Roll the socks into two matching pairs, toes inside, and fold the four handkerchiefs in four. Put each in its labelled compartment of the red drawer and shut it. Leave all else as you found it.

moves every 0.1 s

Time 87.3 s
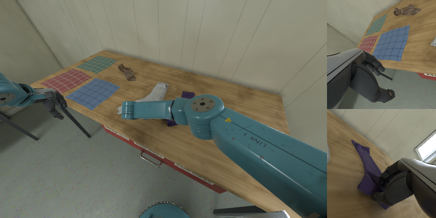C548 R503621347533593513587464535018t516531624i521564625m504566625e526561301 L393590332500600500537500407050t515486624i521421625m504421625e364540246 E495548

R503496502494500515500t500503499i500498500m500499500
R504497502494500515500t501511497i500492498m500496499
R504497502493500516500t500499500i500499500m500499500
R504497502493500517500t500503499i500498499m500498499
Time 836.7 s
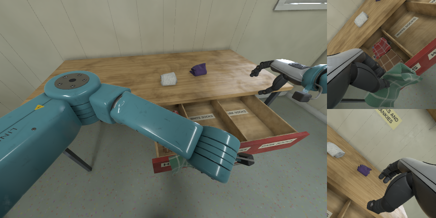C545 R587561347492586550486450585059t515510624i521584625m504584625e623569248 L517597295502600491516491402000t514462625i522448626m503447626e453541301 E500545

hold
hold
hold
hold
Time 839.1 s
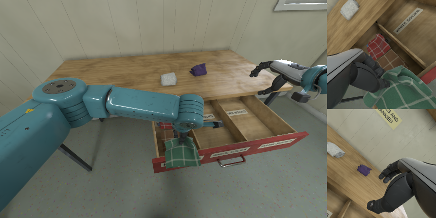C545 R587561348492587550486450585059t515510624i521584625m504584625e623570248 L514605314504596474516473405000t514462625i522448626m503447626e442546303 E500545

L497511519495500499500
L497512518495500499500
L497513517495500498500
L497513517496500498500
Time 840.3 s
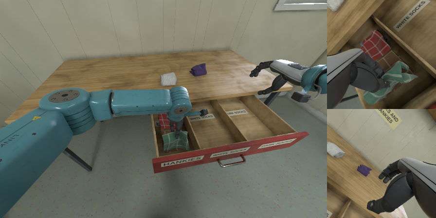C545 R587561348492586550486450585059t515510624i521584625m504584625e623570248 L512614326507593463515462409000t514462625i522448626m503447626e441552302 E500545

hold
hold
hold
hold
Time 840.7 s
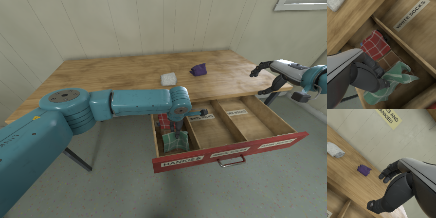C545 R587561348492586550486450585059t515510624i521584625m504584625e623570248 L512614326507593463515462409000t514462625i522448626m503447626e441552302 E500545

hold
hold
hold
hold
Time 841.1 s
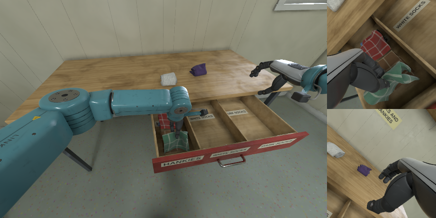C545 R587561348492586550486450585059t515510624i521584625m504584625e623570248 L512614326507593463515462409000t514462625i522448626m503447626e441552302 E500545

hold
hold
hold
hold
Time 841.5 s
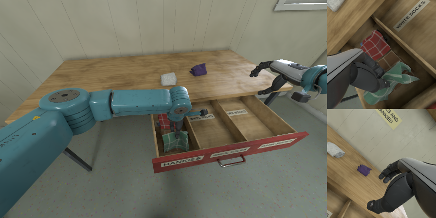C545 R587561348492586550486450585059t515510624i521584625m504584625e623570248 L512614326507593463515462409000t514462625i522448626m503447626e441552302 E500545

hold
hold
hold
hold
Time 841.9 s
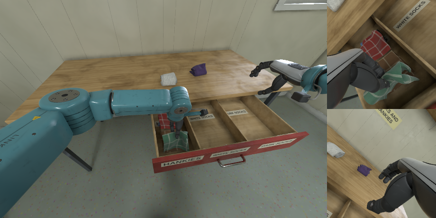C545 R587561348492586550486450585059t515510624i521584625m504584625e623570248 L512614326507593463515462409000t514462625i522448626m503447626e441552302 E500545

hold
L500500497
L501500495
L501501493
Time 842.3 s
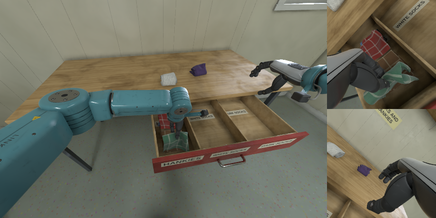C545 R587561348492586550486450585059t515510624i521584625m504584625e623570248 L512614325507593463515462409000t514462625i522448626m503447626e441552302 E500545

L501501492
L501500493
L501500495
L500502499
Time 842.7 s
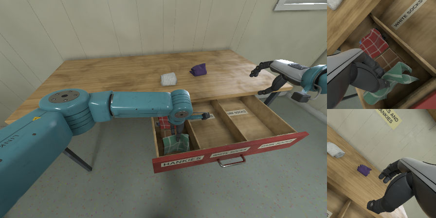C545 R587561348492586550486450585059t515510624i521584625m504584625e623570248 L512614322507593463515462409000t514462625i522448626m503447626e441552302 E500545

L499503504499500500500
L499503507e502498501
L499503508498500500500
L499504509498500500500
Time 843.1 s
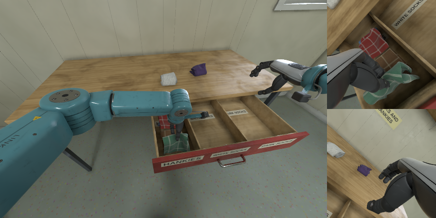C545 R587561347492587550486450585059t515510624i521584625m504584625e623569248 L512615324506592461515461409000t514462625i522448626m503447626e441552302 E500545

L498504510498500499500
L498504510498500499500
L498503511497500499500
L498504511
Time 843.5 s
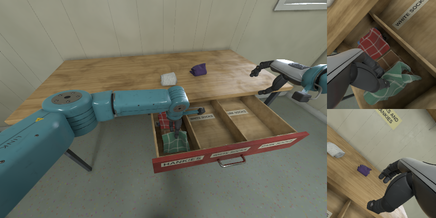C545 R587561347492586550486450585059t515510624i521584625m504584625e623569248 L511617328507590458514457411000t514462625i522448626m503447626e442553302 E500545

L498505512498500500500
L498506512498500500500
L498506511498500500500
L498507510498500499500
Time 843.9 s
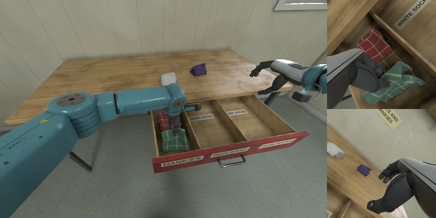C545 R587561347492586550486450585059t515510624i521584625m504584625e623569248 L510619333507589455514454412000t514462625i522448626m503447626e444554301 E500545

L498507510498500499500
L498508510
L498508510499499500500
L499509509
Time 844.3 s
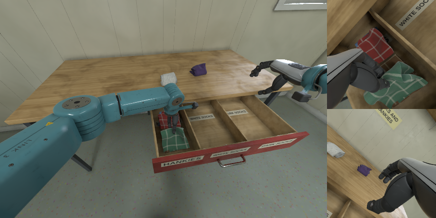C545 R587561347492586550486450585059t515510624i521584625m504584625e623569248 L510622337508588453514452413000t514462625i522448626m503447626e447556301 E500545

L499509508501500500500
L499510507
L499509506
L499509506502500500500
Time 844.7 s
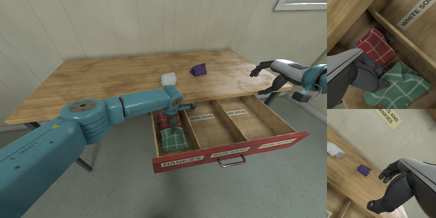C545 R587561347492586550486450585059t515510624i521584625m504584625e623569248 L509626340508588453514453413000t514462625i522448626m503447626e449558300 E500545

L499509505503500501500
L499509504503500501500
L500508504
L500507503502500500500
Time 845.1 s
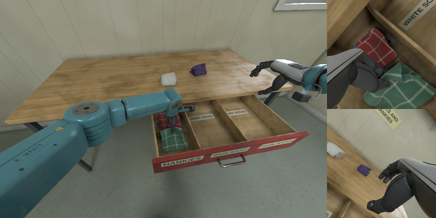C545 R587561347492586550486450585059t515510624i521584625m504584625e623569248 L509630343507590456515456412000t514462625i522448626m503447626e451560299 E500545

L499506502503500500500
L499504502
hold
hold
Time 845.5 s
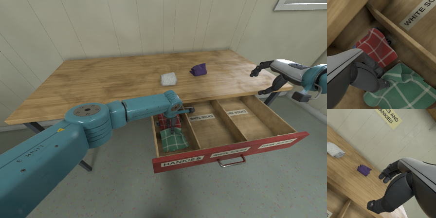C545 R587561347492586550486450585059t515510624i521584625m504584625e623569248 L509632343507591459514458410000t514462625i522448626m503447626e450561299 E500545

hold
L500500502
L499500504501500501500
L499500504502500501500
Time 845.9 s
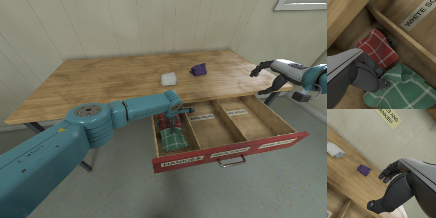C545 R587561347492586550486450585059t515510624i521584625m504584625e623569248 L508632345507591460515459410000t514462625i522448626m503447626e451561299 E500545

L499499505
L499499505502500500500
L500499505502500500500
L499500505502500501500
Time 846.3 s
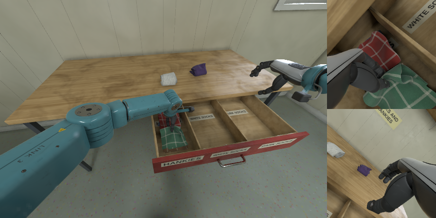C545 R587561347492586550486450585059t515510624i521584625m504584625e623569248 L508632347506592462515461409000t514462625i522448626m503447626e452560299 E500545

L499500505502500501500
L499500505502500500500
L499500505502500500500
hold
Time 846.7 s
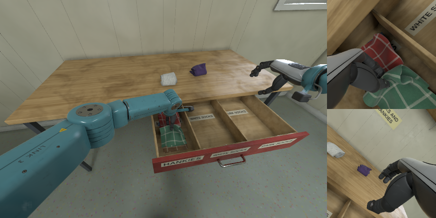C545 R587561347492586550486450585059t515510624i521584625m504584625e623569248 L508632349506593465515464408000t514462625i522448626m503447626e452560299 E500545

L500500501
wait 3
L500499501501500500500t506463481i497525487m502513493
L500499501503500500500t504474490i498515493m502508496
L499499502503500501500t502495497i499499498m501497498
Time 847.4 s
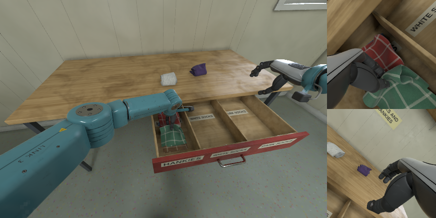C545 R587561347492586550486450585059t515510624i521584625m504584625e623569248 L508631349506594466515466407000t514462625i522448626m502447626e452560299 E500545

L499499502503500501500t501499499i500498499m502498499
L500499502503500500500t501505499i499492499m501493499
L500499502503500500500t501504500i499494500m501496500
L500499502503500501500t501509500i499491500m500492500
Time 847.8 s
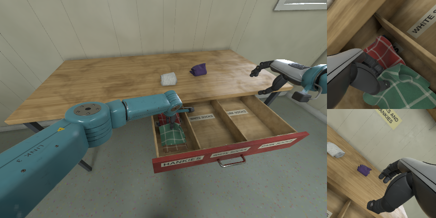C545 R587561347492586550486450585059t515510624i521584625m504584625e623569248 L508631350505595471515470406009t515465624i521441625m504441625e451560299 E500545

L500499501503500501500t500504500i500496500m500497500
L500498501503500500500t500507500i500493500m500493500e497504500
L500498502503500500500t500503500i500497500m500497500e497505499
L499499502503500501500t500506500i500494500m500494500e498503499
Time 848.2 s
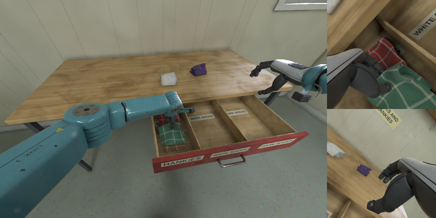C545 R587561347492586550486450585059t515510624i521584625m504584625e623569248 L508630351505597475515475405022t515471624i521434625m504435625e450561299 E500545

L499499501503500501500t500503500i500498500m500497500
L500499501t500506500i500495500m500494500
L500499501502500500500t500504500m500497500
L500499501503500500500t500506500i500494500m500495500
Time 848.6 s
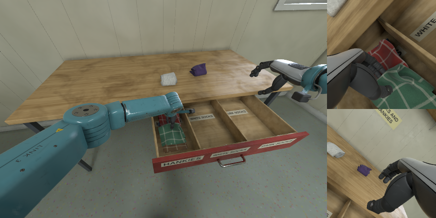C545 R587561348492586550486450585059t515510624i521584625m504584625e623569248 L507630352504598478516478404032t515477624i521430625m504429625e449561299 E500545

L499498501503500501500
L500499501
L500499500501500500500t500503500i500498500m500497500
L500493499502500500500i500498500m500497500
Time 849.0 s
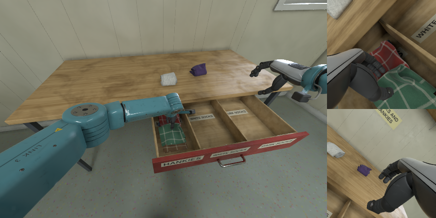C545 R587561348492586550486450585059t515510624i521584625m504584625e623569248 L507629352503598481516481403040t515481624i521425625m504426625e448561299 E500545

L500486499504500501500t500503500i500497500m500497500
L501482498506500501500t500504500i500496500m500496500
L500480497506500501500
L499479495504501501500t500503500i500497500m500497500
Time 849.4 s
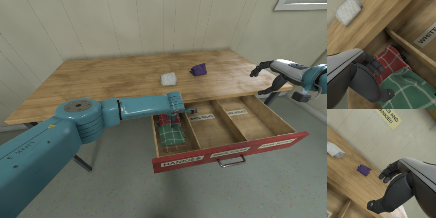C545 R587561348492586550486450585059t515510624i521584625m504584625e623569248 L507622352502599489516489402049t515485624i521421625m504421625e445558301 E500545

L499478494503503501500t500503500m500498500
L498478491502503500500
L497479488501503500500i500498500m500498500
L496481486501503500500m500499500
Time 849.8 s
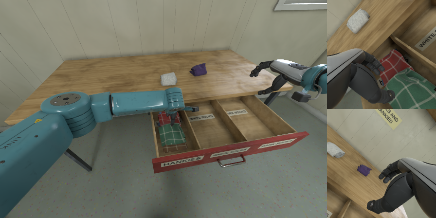C545 R587561348492586550486450585059t515510624i521584625m504584625e623569248 L506613348501600493512493401053t515487624i521419625m504419625e440554302 E500545

L495483485501503501500t500501500m500499500
L496485486501503501500
L496488487501502500500
L498493492
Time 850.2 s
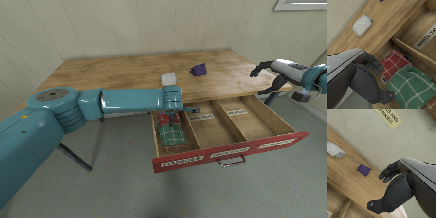C545 R587561348492586550486450585059t515510624i521584625m504584625e623569248 L504607342501600495508495400055t515488624i521418625m504418625e435551302 E500545

hold
hold
L500500500
L500501500t500498500i500503500m500502500
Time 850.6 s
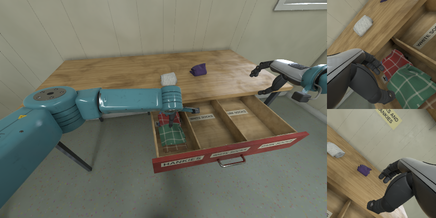C545 R587561348492586550486450585059t515510624i521584625m504584625e623569248 L504606341501600495508495400055t515488624i521418625m504418625e434550303 E500545

L504505499499499500500t501494500m500501500
L508511497498498500500t500497500i500502500m500502500
L510516496497498500500t500496500i500505500m500505500
L510519495496497500500t500496500m500507500
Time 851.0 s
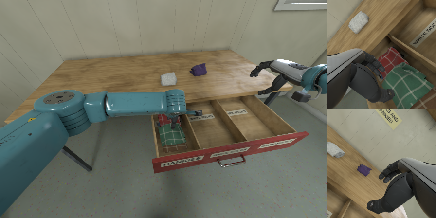C545 R587561348492586550486450585059t515510624i521584625m504584625e623569248 L508611340501600491510491401046t515484624i521423625m504422625e438553302 E500545

L510520496496497499500i500505500m500505500
L509521497496497499500t500494500i500506500m500506500
L505522498497497499500t500492500i500504500
L503523498497497500500t500497500i500504500m500504500
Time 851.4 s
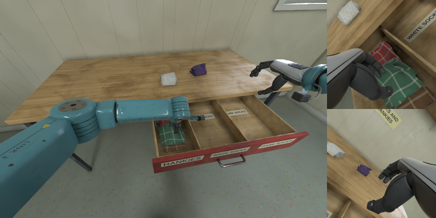C545 R587561348492586550486450585059t515510624i521584625m504584625e623569248 L511620339502599486515486402033t515476624i521429625m504429625e443558301 E500545

L501522500498498500500t500498500i500504500m500504500
L501521500t500498500i500504500m500504500e504508498
L500519500e502507498
L500517500t500496500i500502500e502507497
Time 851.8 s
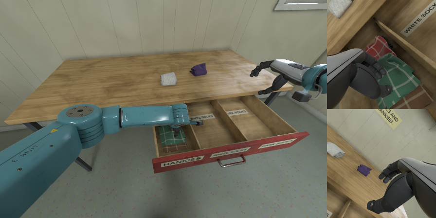C545 R587561347492586550486450585059t515510624i521584625m504584625e623569248 L511629338502599484516484403026t515474624i521433625m504433625e445562299 E500545

L500514500t501487497i500508498m500504499
L500510500t499500500i501500500m500500501
L500509500t500493498i500505499m500503499
L500509500t499506502i500496502m500498501
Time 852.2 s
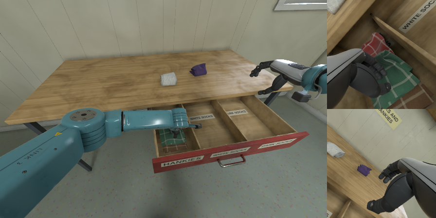C545 R587561347492586550486450585059t515510624i521584625m504584625e623569248 L511634338503599484516484403017t515468623i521437624m504435625e446565298 E500545

L500509500i500497501
L500509500
L500506500m500499500
L500502499e499506498
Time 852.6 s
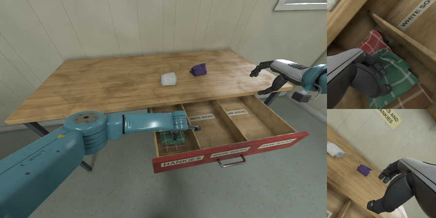C545 R587561347492586550486450585059t515510624i521584625m504584625e623569248 L511636338503599485516484403025t515473625i521434625m504433625e446567298 E500545

L501500497e498507498
L501500494e498506498
L501500493
L501500492
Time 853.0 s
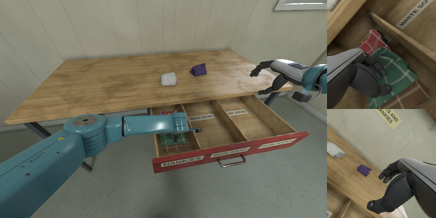C545 R587561347492586550486450585059t515510624i521584625m504584625e623569248 L511636336503599485516484403025t515473625i521433625m504433625e446569297 E500545

L501501493
L501501493
L501500492
L501500492
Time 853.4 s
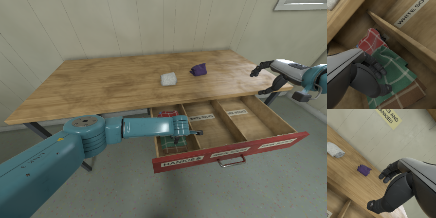C545 R587561347492586550486450585059t515510624i521584625m504584625e623569248 L512636333503599485516485403025t515473625i521433625m504433625e445570297 E500545

L501500493
L501500493
hold
hold
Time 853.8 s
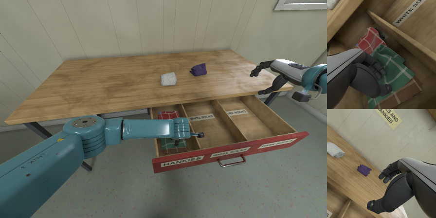C545 R587561347492586550486450585059t515510624i521584625m504584625e623569248 L512636331503599485516485403025t515473625i521433625m504433625e445570296 E500545

L500497500
L501494500
L501492500
L500491500
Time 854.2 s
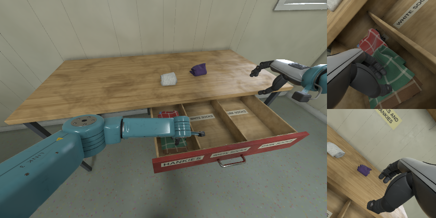C545 R587561347492586550486450585059t515510624i521584625m504584625e623569248 L512634330503599485516484403025t515473625i521433625m504433625e445569297 E500545

L500486501
L500481502
L500477503
L498475503501501500500t501501500i500499500m500499500
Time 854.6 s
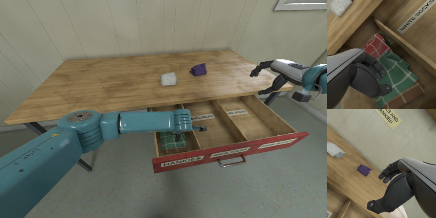C545 R587561347492586550486450585059t515510624i521584625m504584625e623569248 L512625331503599485516485402025t515473625i521433625m504433625e443566298 E500545

L496473505503503500500e493483506
L493473507504504501500t500502500i500498500m500498500
L490474509505504501500m500499500
L488476509504504501500m500499500
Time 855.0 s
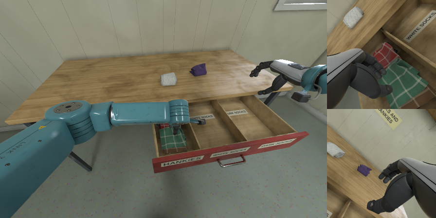C545 R587561348492586550486450585059t515510624i521584625m504584625e623569248 L509615335501600491511491401029t515475625i521431625m504431625e439560301 E500545

L487479509504503501500i500499500
L489484508503502500500
L493491505502502500500
hold
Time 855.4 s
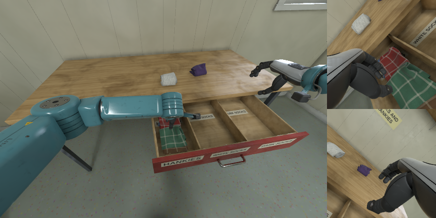C545 R587561348492586550486450585059t515510624i521584625m504584625e623569248 L505609338501600495507495400029t515475625i521431625m504431625e434556301 E500545

hold
hold
hold
L505502506499499500500t500502500i500499500m500498500
L509504512499498500500i500498500
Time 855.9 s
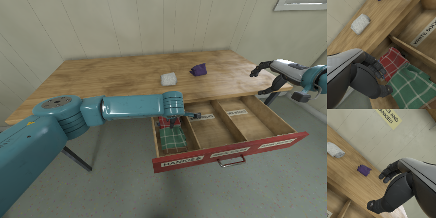C545 R587561348492586550486450585059t515510624i521584625m504584625e623570248 L506609339500600494508494401031t515476625i521430625m504430625e435556302 E500545

L512506515499497500500t500503500i500497500m500497500
L512507516499497500500i500498500m500499500
L511510516499497500500t500504500i500497500m500497500
L510512515500497499500t500502500i500499500m500498500
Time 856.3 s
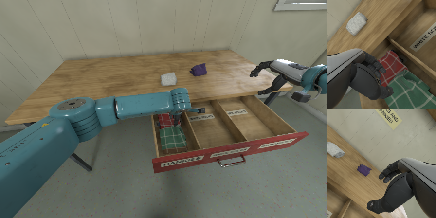C545 R587561348492587550486450585059t515510624i521584625m504584625e623569248 L511613346501600492513492401037t515479625i521427626m504427625e443557301 E500545

L508513514500497499500t500504500i500496500m500496500
L507514512499497500500
L505516509499498500500
L503516507e509504498
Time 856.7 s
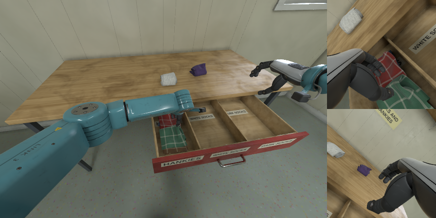C545 R587561348492587550486450585059t515510624i521584625m504584625e623569248 L514619350501600491516491402043t515482625i521424626m504424626e450560299 E500545

L502516506e506504498
L501515504
L500509502
hold
